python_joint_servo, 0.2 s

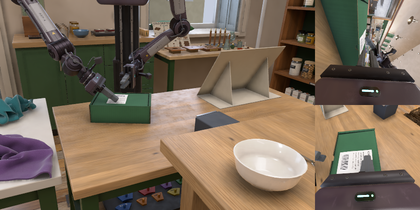R joints 62 32 -119 79 -6 20 -132, 427 1 93, 0 77 -64, 100 0 0, 0. L joints -18 15 -73 75 68 21 -62, 285 18 108, 97 -21 -11, 11 0 99, 12. Torso joints 900. Base. Camera 1432 162 484, -92 1 -38, 0 100 3
right.servo_j([1.091, 0.558, -2.074, 1.383, -0.110, 0.346, -2.303])
right.gripper.move(0.000)
left.servo_j([-0.312, 0.270, -1.268, 1.303, 1.192, 0.359, -1.082])
left.gripper.move(0.012)
torso.move(0.900)
base.move(0.000, 0.000, 0.000)

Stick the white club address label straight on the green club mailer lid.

right.servo_j([1.113, 0.589, -2.077, 1.446, -0.126, 0.315, -2.299])
left.servo_j([-0.369, 0.404, -1.307, 1.508, 1.231, 0.343, -1.144])
left.gripper.move(0.040)
